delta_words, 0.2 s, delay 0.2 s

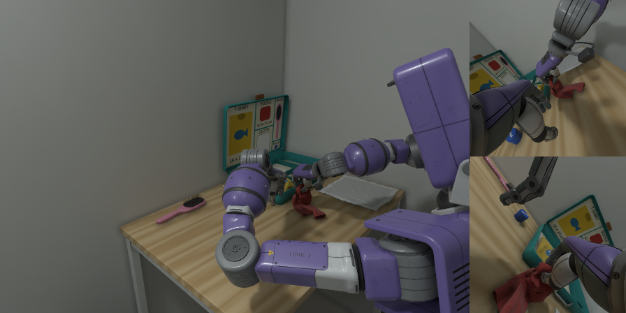R 242 493 1031, 10 89 45, -70 -26 67, 4, tips 17 41 123, 21 59 125, 4 59 124, -13 55 122. L 128 459 896, 8 99 15, -46 17 -87, 39, tips 15 -20 124, 21 -74 125, 4 -74 125, -13 -75 122. Base. Camera 581, -1 33 94, 100 2 0

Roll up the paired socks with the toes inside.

R left 4 down 6 away 3 tipaway 1 tipleft 1 close 4t500509497i500492498m500497499r500500500 L right 1 up 1 open 1t500500500i500501500m500500500r500500500 B500500500
